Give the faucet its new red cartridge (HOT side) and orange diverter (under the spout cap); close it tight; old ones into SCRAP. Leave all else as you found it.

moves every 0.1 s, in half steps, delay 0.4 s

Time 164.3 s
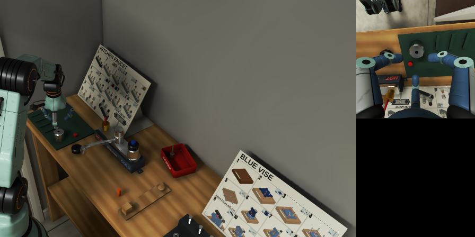C539 R395756540500600500484500599057t500463638i532518638m468518638e396648466

hold
hold
R500508500
R500520500
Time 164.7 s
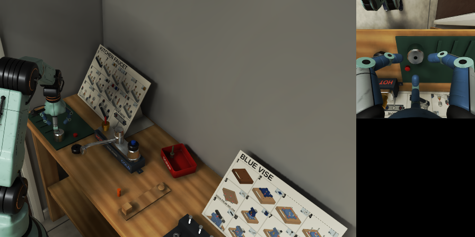C539 R394761540500600500478500598057t500463638i532518638m468518638e396650469

R500534500
R500542500
R500540500
R500534500
R500524500
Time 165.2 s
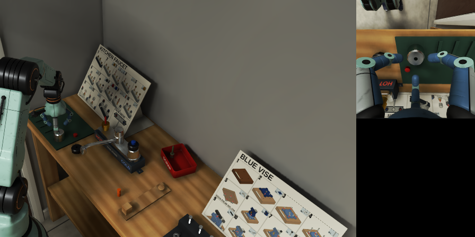C539 R394763540500600500478500598057t500463638i532518638m468518638e396651470

R500516500
hold
hold
hold
